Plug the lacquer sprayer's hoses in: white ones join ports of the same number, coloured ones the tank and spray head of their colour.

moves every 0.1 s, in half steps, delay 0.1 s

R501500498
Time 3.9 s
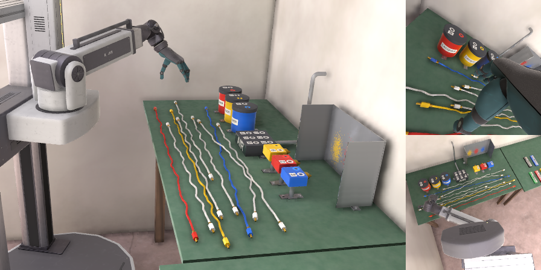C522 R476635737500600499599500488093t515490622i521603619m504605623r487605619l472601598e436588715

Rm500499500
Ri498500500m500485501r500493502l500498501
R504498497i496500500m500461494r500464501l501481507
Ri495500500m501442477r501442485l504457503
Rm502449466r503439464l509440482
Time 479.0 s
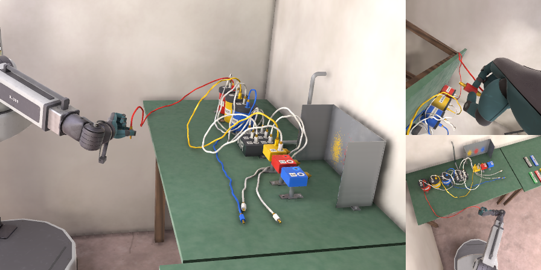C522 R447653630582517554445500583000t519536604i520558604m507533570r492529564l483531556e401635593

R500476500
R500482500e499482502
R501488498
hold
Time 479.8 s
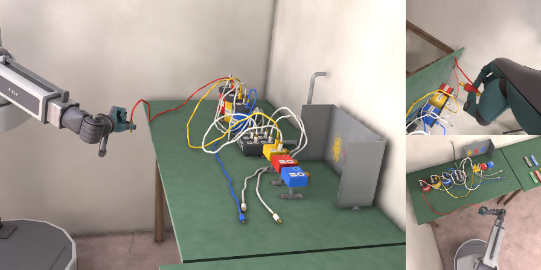C522 R447649630582517554445500583000t519536604i520558604m507533570r492529564l483531556e401631593

hold
hold
hold
R500494500e500492500
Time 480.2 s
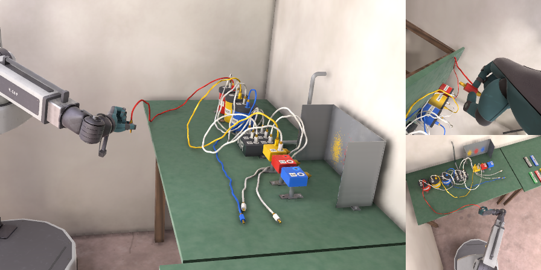C522 R447649630582517554445500583000t519536604i520558604m507533570r492529564l483531556e401631593

R500484500e500482500
R503470499e500470500
R503458499e500456500
R501448498e500448500
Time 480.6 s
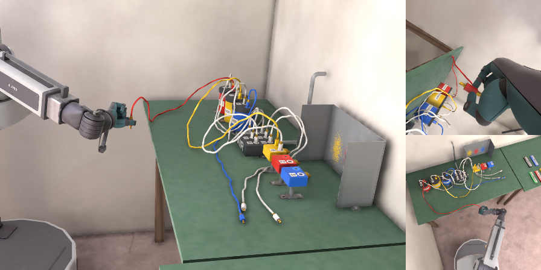C522 R447642630582517554445500583000t519536604i520558604m507533570r492529564l483531556e401625593

R500444500e499446502
R502450501e499452502
R503456499e500456500
R501456498e500456500
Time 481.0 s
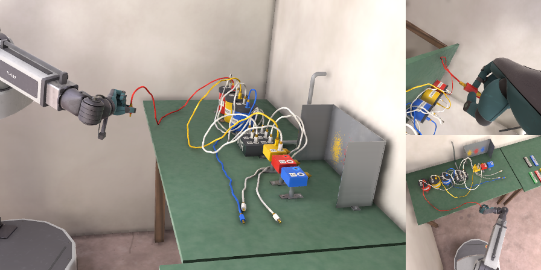C522 R447630630582517554445500583000t519536604i520558604m507533570r492529564l483531556e401614593

R501456498e500456500
R503458499e500458500
R503464499e500462500
R501478498e500476500
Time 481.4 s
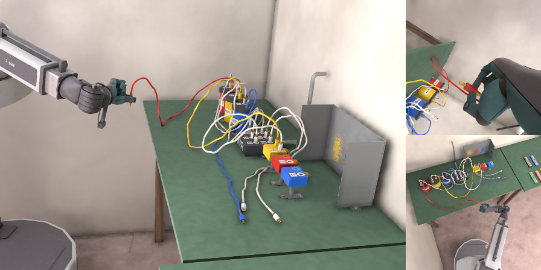C522 R447622630582517554445500583000t519536604i520558604m507533570r492529564l483531556e401605593

R501492498
hold
hold
R502498501
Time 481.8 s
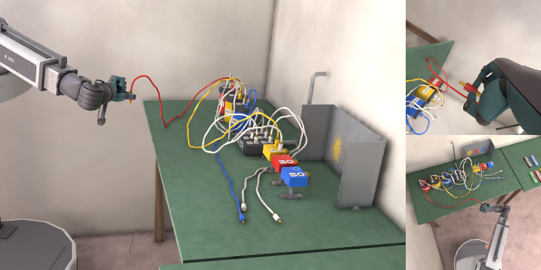C522 R447621630582517554445500583000t519536604i520558604m507533570r492529564l483531556e401604593

hold
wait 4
B501499500
B507497500
B515492500
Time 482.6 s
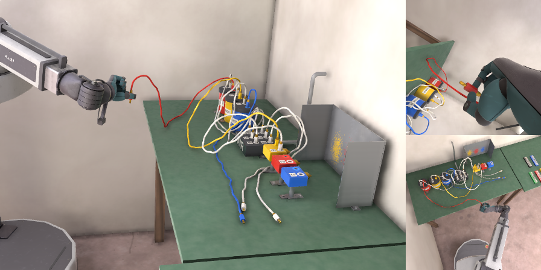C522 R447621629582517554445500583000t519536604i520558604m507533570r492529564l483531556e402603592

B524488500
B532484500
B540480499
B545477499
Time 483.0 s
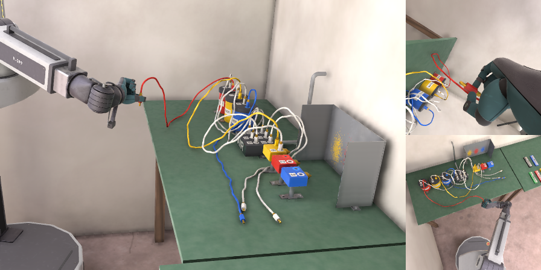C522 R460621621582517554445500583000t519536604i520558604m507533570r492529564l483531556e415604583

B551474500
B555473500
B559471499
B561470499
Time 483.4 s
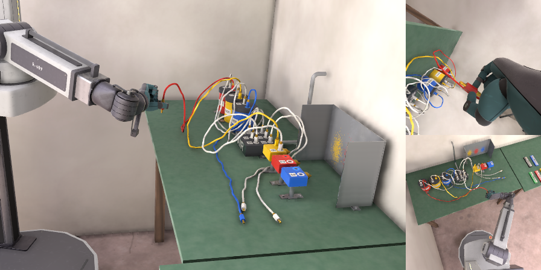C522 R482621606582517554445500584000t519536604i520558604m507533570r492529564l483531556e436603568

B563468500
B562469500
B559470499
B556472499
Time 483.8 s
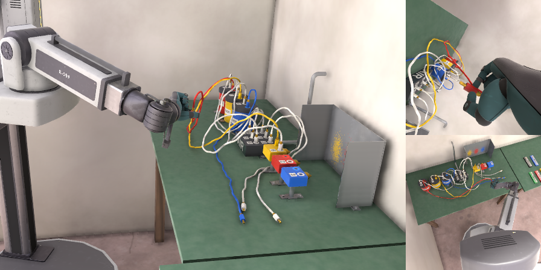C522 R509621586582517554445500584000t519536604i520558604m507533570r492529564l483531556e460603551

B553473500
B548476500
B542479500
B534483500
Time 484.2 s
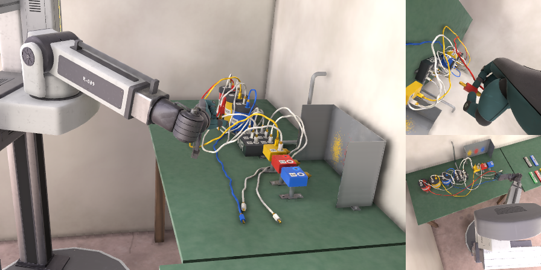C522 R526622574582517554445500584000t519536604i520558604m507533570r492529564l483531556e480603538

B527486500
B518491499
B510496499
hold
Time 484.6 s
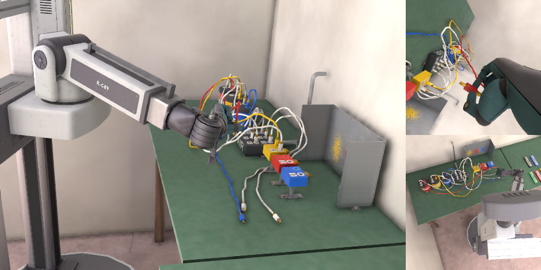C522 R534621569582517554445500584000t519536604i520558604m507533570r492529564l483531556e488603532

hold
hold
hold
hold
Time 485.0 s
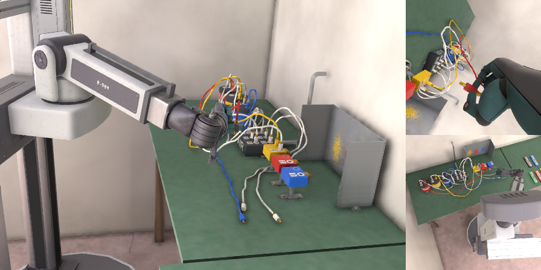C522 R533621569582517554445500584000t519536604i520558604m507533570r492529564l483531556e488603532

R535500520498500499500t503515492i503485490
R569502541498502499500t503515491i503485489
R589504554497508496500
R597508560497514496500
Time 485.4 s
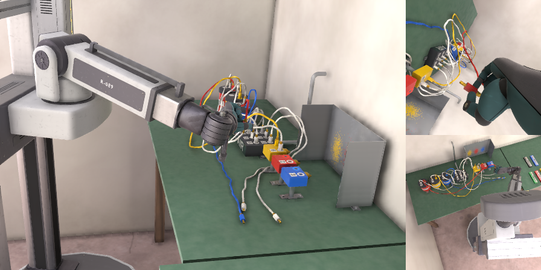C522 R545622577584517552447502585000t520536604i519558604m507533570r492529564l483531556e497604538

R601512562498520499500
R599520561500522500500
R588542556498524504500
R579562549501524507500
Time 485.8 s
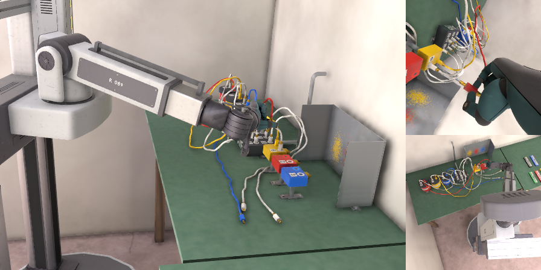C522 R567627590591518539460503592000t520536604i519558604m507533570r492529564l483531556e510608552

R564572537502520510500
R552576526501516512500
R538566514
R528552507500504504500
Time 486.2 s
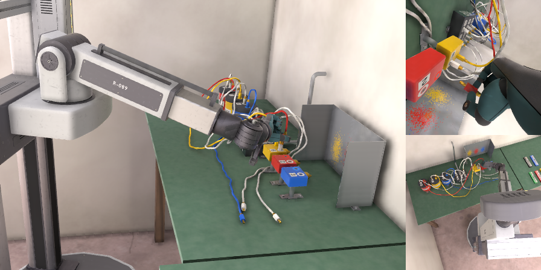C522 R578642596593523529471500596000t520536604i519558604m507533570r492529564l483531556e518619560

R514528503
R504510500
hold
hold
hold
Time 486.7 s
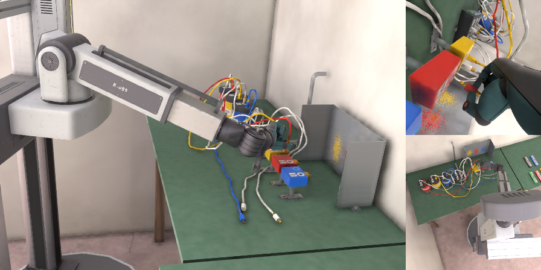C522 R580646596593524528471500596000t520536604i519558604m507533570r492529564l483531556e519622561

hold
R501498498
R502498496
hold
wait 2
